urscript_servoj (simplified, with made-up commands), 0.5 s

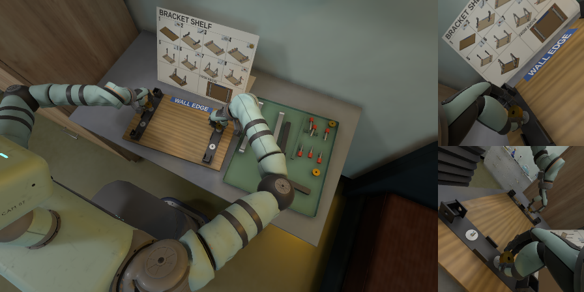R joints 70 44 -63 77 126 -75 -40, 532 -97 58, 1 -2 -100, -12 99 -2, 19, tips 13 23 104, 20 54 105, 5 55 105. L joints 53 63 -57 118 63 -91 104, 495 218 58, -3 -1 -100, -99 -13 3, 19, tips 13 -22 104, 20 -53 106, 5 -54 105. Torso joints 232. Base. Camera 194 -315 833, 31 22 -92, 45 -89 -5
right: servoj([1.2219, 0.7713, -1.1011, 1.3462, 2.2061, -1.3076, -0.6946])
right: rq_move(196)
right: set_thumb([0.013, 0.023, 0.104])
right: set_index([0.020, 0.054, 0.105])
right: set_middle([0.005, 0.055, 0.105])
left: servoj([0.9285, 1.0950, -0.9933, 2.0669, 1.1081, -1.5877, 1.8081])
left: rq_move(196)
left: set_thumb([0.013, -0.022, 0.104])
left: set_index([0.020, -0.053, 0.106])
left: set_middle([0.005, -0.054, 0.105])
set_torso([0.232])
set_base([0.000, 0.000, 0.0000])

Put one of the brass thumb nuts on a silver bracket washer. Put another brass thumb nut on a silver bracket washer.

right: servoj([1.2136, 0.7554, -1.1027, 1.3305, 2.1945, -1.2995, -0.7049])
right: rq_move(243)
right: set_thumb([0.013, 0.043, 0.098])
right: set_index([0.018, 0.044, 0.102])
right: set_middle([0.004, 0.045, 0.101])
left: servoj([0.9051, 1.0918, -0.9968, 2.0626, 1.0624, -1.5555, 1.7947])
left: rq_move(243)
left: set_thumb([0.014, -0.042, 0.098])
left: set_index([0.018, -0.043, 0.102])
left: set_middle([0.004, -0.044, 0.101])
set_base([0.000, 0.000, 0.0003])
